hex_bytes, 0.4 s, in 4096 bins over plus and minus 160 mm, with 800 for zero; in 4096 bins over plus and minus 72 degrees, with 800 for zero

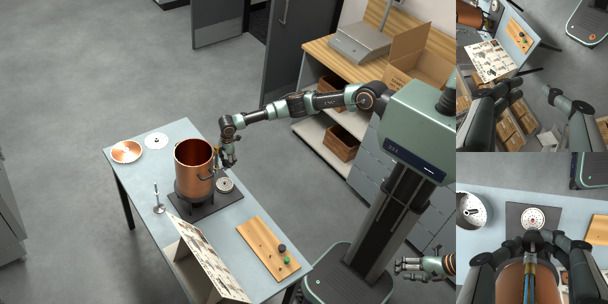R 35 1385 1242, 0 100 0, 67 0 -74, 28, tips 0 -23 145, 12 21 146, -12 23 146. L 597 1155 574, -52 82 24, 79 57 -22, 28, tips 0 23 145, 12 -22 147, -12 -22 146. Base. Camera 2363, 2 73 69, 100 -3 0

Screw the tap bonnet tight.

8028047FC7FA808BEFE5480081C7F88007E37FE8007EA7FA8008047FD800800800C57800800800800800800800800800800800800
